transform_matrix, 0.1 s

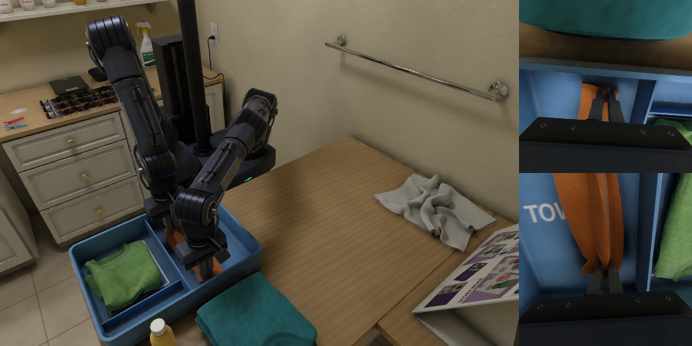R 283 -280 26, 0 0 -100, 0 -100 0, 9. L 475 -280 27, 0 0 -100, -1 -100 0, 8. Base. Camera 966 -480 733, -64 48 -61, 60 80 0
right matrix: 1.000 -0.003 0.000 0.283 -0.003 -1.000 -0.001 -0.280 0.000 0.001 -1.000 0.026; gripper: 0.009
left matrix: 1.000 -0.006 0.004 0.475 -0.006 -1.000 -0.002 -0.280 0.004 0.002 -1.000 0.027; gripper: 0.008
base: 0.000 0.000 0.000

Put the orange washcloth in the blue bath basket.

right matrix: 1.000 -0.003 -0.002 0.282 -0.003 -1.000 0.002 -0.265 -0.002 -0.002 -1.000 0.023; gripper: 0.005
left matrix: 1.000 -0.005 0.001 0.475 -0.005 -1.000 0.002 -0.265 0.001 -0.002 -1.000 0.023; gripper: 0.005
